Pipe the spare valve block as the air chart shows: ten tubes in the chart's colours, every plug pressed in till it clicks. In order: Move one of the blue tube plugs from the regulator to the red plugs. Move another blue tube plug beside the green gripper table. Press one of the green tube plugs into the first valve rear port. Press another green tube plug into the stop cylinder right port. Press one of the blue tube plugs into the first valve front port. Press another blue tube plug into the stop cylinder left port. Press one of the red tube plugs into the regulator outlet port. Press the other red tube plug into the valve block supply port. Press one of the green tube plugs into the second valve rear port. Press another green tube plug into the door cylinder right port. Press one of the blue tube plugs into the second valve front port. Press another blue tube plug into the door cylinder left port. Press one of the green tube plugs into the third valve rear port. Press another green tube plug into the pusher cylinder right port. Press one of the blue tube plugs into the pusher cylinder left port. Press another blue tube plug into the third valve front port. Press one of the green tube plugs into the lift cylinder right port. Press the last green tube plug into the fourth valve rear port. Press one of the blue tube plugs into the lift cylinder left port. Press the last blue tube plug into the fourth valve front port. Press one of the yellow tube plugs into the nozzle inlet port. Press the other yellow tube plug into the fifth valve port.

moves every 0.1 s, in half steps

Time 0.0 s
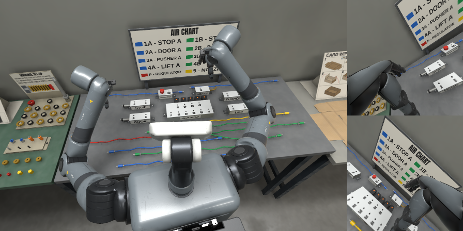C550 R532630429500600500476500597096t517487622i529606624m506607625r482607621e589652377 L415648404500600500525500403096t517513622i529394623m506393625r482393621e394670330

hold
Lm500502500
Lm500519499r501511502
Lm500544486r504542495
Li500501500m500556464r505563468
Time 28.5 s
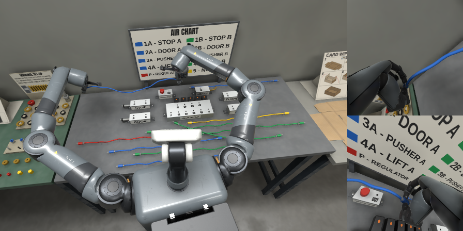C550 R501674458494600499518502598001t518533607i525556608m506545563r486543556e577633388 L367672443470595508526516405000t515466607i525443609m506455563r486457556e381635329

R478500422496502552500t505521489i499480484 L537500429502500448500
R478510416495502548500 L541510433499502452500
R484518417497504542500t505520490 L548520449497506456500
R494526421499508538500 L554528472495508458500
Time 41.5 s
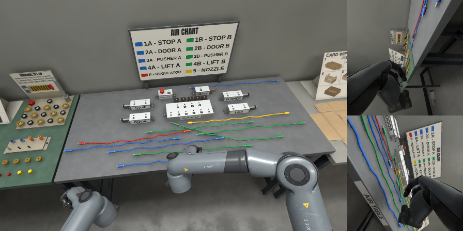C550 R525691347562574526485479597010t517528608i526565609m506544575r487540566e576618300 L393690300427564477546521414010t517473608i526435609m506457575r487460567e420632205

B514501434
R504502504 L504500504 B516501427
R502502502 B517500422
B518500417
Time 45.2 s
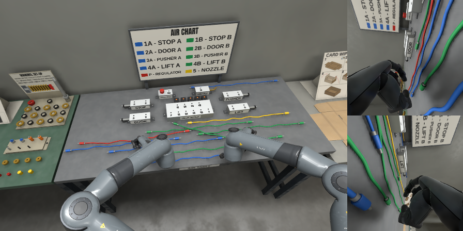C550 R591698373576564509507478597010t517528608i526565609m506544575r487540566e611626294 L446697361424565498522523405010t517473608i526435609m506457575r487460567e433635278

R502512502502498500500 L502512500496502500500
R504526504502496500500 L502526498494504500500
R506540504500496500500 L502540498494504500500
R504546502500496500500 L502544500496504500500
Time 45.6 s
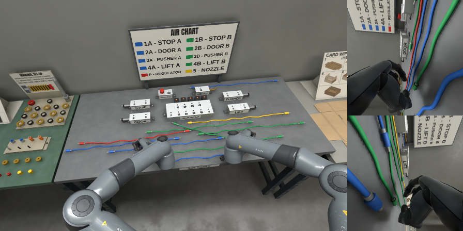C550 R592704374576564511505477597010t517528608i526565609m506544575r487540566e611628295 L446704361424565497520519404010t517473608i526435609m506457575r487460567e434636280

R502542502 L500540500
R500532500 L500532500
R500520500 L500522498
R500512498 L500510498
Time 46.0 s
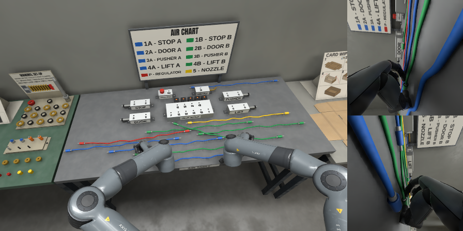C550 R592710374576564512504477597009t517528607i526565609m506544575r487540566e609632297 L446710361424565497520519404010t517473608i526435609m506457575r487460567e435637282

R502508498 L500504500
Rt501499500 Li500501500
Rt501498501 L502502502498500500500t501499500
hold
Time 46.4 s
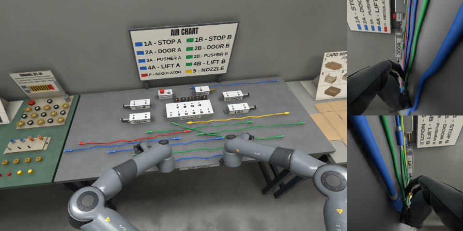C550 R592710374576564512504477597009t516529607i526565609m506544575r487540566e610632297 L446710361424565497520519404010t517472608i526435609m506457575r487460567e435637282

R500506500
Rt502498501 L500502500
hold
Lt500500499
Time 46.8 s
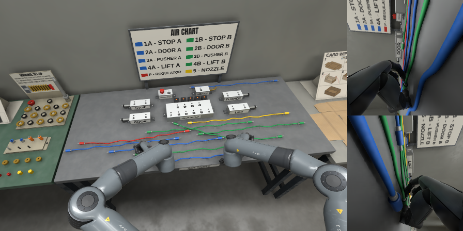C550 R592710374576564512504477597009t516529607i526565609m506544575r487540566e609632297 L446710361424565497520519404009t517472608i526435609m506457575r487460567e435637282

Rt501503501i499495500 Lt500496500i499505500
Rt501504501
Li500505500
Ri500494500 Lt500498500i500505500
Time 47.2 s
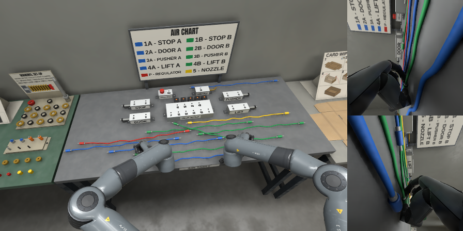C550 R592710374576564512504477597005t517532608i525562609m506544575r487540566e609632297 L446710361424565497520519404004t517468608i525439609m506457575r487460567e435637282

Li500505500
Rt500502500i499494500 Lt500498500i500505500
Rt500503499i499494499 Lt501498498i500504498m500500499
Rt501503498i500494497m500500499 Lt502488493i499511492m500500497r500500498
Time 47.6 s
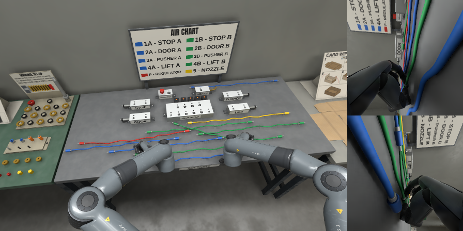C550 R592710374576564512504476597002t517533608i525559610m506544575r487540566e609632297 L446710361424565497520519404001t517468608i525442609m506457575r487460567e435637282

Rt502512493i499486491m500500497r500500498 Lt503480488i498518486r500500497
Rt503520488i498479485r500500497 Lt503479488i498519486m500500497
R500506498498500502500t504522487i498477484m500500497 L502500500t504478488i498521486m500500497r500500497
R498502498498500504500t505521488m500500497r500500497 L504498500500500496500t505478488m500500497r500500497
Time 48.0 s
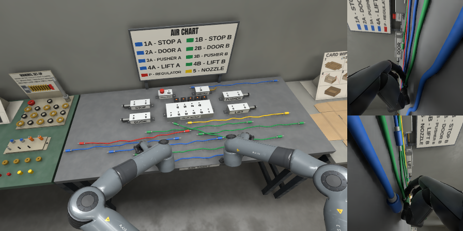C550 R592710374575565512505476597000t514536606i525558610m506544572r487540564e610632297 L446710361424565497520519404000t515466607i525443609m506456570r487460563e435637282

R496498498495500510500m500500497r500500497 L506492500501500488500i498521485m500500497
R494490498495500520500t507521488i498477482m500500497 L506484500501500480500t506482490i499518487m500500497r500500497
R492480497496500532500t507522488i498476482m500500497r500500497 L506476500500498470500t506486493i499515490m500500497
R494474498495502542500t507520489i498478484m500500497 L508474501501498458500t505490496i499511493m500500497r500500497
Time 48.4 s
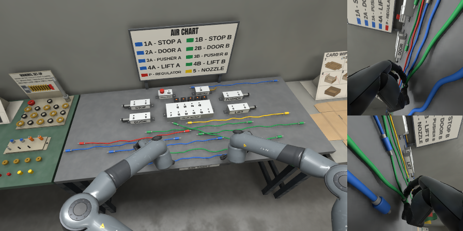C550 R590708374563577510509481598000t513536607i525557610m506544568r487540560e615630295 L448707361437578497523515404000t515466607i525443610m506456567r487460560e432636277

R494472498494502550500t507516492i499481487m500500497r500501497 L508470501502496450500m500500497r500499497
R492470499494502554500t506512494i499485490m500500497r500501497 L508468499502496446500t504489494i499512492m500500497
R488464499494502556500t506513493i499484489m500500497 L512464501502498442500t504486493i499514491m500499498
R482460497496502558500t506516492i499482488m500501498r500501498 L518460499504498442500t504484492i499516489r500499499
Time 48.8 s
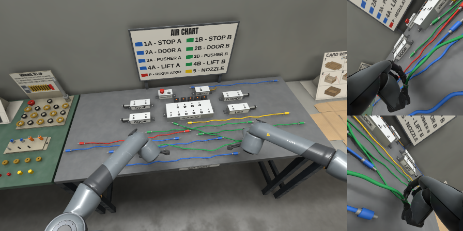C550 R587701373528596505516490598000t514535607i525557610m506544564r487541557e630628290 L452700361473596497530506405001t516466607i525443609m506456564r487459557e427636266

R473456488498506558500t506518490i498480485 L522456496504498444500t505482490i499518487r500498499
R464456477500510554500t507520489i498479484r500501500 L525456492506498444500t505480488i499519485
R455464463504514552500r500501500 L521462483510494449500t505477487i498521484
R446472448510522549500 L518472475511492453500
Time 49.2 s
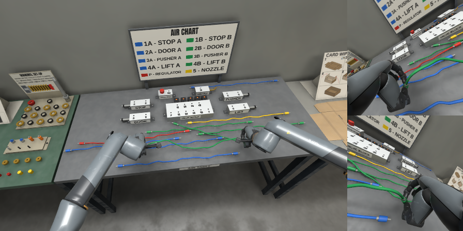C550 R577693367488599507527497596000t513536607i525557610m506545563r486543556e641629283 L458692359511599503533499406001t516466607i525443609m506455563r486457556e425637255

R439478433513530545500t507516492i499482487m500500499 L518480467513490455500e491518435
R433482423513536543500t506513494i499485490 L517484461513488457500i498521483
R430486417511538541500t505510496i499488492 L517486457511486459500t506479488i499520485
R426486416511542539500t505512494i499485490 L515490457509484461500t506483491i499517488m500499499
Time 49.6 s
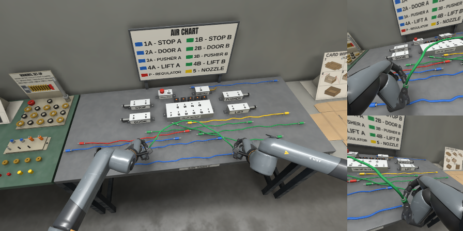C550 R561689351462590522552501585000t514535607i525557610m506545563r486543556e644626279 L463688351540590515542497409000t516466608i525443609m506455563r486457556e423640240

R424486414510544535500t506515492i499483488 L517488457507482464500t505484491
R422484414508544533500t506517491i499481487m500500501e448472524 L517486457504482466500t504488494i499513491r500500499
R428486419506540531500t506519489i498480484 L517488459504484470500t503490495i499511493
R437488429504536524500t507521488i498478483 L515490465502486474500e509520453
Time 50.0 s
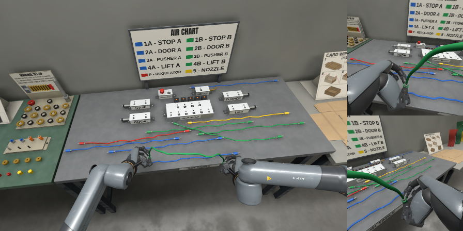C550 R545686333452577541574511566000t513536607i525557610m506545563r486543556e634621283 L467685342558578525552489415001t517466608i525443609m506454563r486457555e425644226

R452490446503528518500t507522487i498477482 L512492475499490482500r500500501e506518466
R468494466501518510500 L509494485499494488500
R483498483502508506500t507521488i498478483 L505498492498496494500
Rt507516492i499482487m500501499r500500499 L502500496
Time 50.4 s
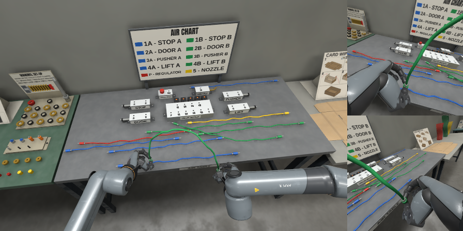C550 R539684327451573548580516557000t512536607i525557610m506545563r486543556e624619287 L468684340562573527555484418001t517467608i525443609m506454563r486457556e426647221

Rt507512494i499486490m500501498r500501499
Rt507510496i499488492m500500499
hold
Rr500499501
